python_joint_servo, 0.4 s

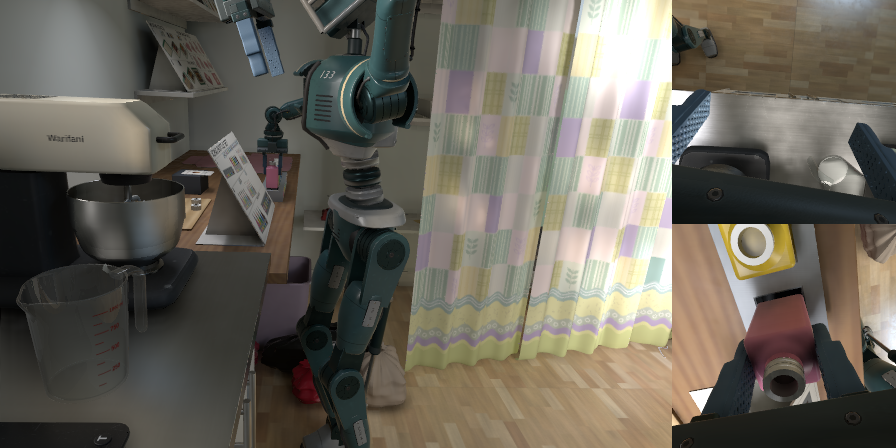R joints 88 135 -111 124 -101 71 98, 122 -527 960, 1 1 -100, -96 30 -1, 43. L joints -13 141 6 76 -48 107 -30, 363 484 1326, -29 13 -95, 42 91 0, 110. Torso joints 495. Base. Camera 531 1241 1321, -34 -89 -30, -94 34 5
right.servo_j([1.540, 2.351, -1.934, 2.158, -1.766, 1.232, 1.705])
right.gripper.move(0.043)
left.servo_j([-0.232, 2.464, 0.102, 1.329, -0.843, 1.870, -0.532])
left.gripper.move(0.110)
torso.move(0.495)
base.move(0.000, 0.000, 0.000)

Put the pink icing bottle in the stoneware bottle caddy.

right.servo_j([1.544, 2.340, -1.969, 2.139, -1.783, 1.202, 1.704])
right.gripper.move(0.033)
